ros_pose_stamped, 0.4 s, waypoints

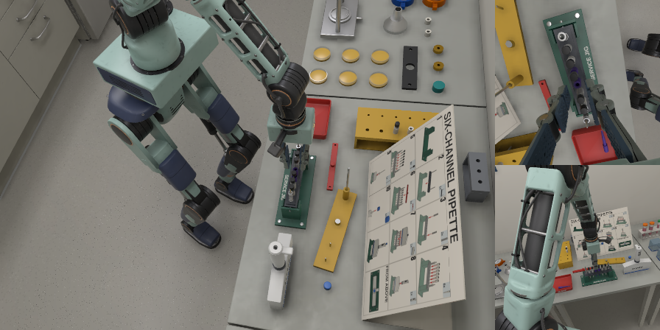R 476 -54 132, 0 0 -100, -93 -38 0, 26. Base. Camera 808 -535 1079, -38 37 -85, 83 55 -13
pose: {position: {x: 0.4758, y: -0.0543, z: 0.1322}, orientation: {x: -0.829, y: 0.559, z: 0.002, w: 0.001}}
gripper: {position: 0.0262}
base: {forward: 0.0000, left: 0.0000, turn_left: 0.000}

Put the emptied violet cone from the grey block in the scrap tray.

pose: {position: {x: 0.4757, y: -0.0543, z: 0.0988}, orientation: {x: -0.829, y: 0.559, z: 0.001, w: 0.001}}
base: {forward: -0.0002, left: -0.0001, turn_left: 0.000}
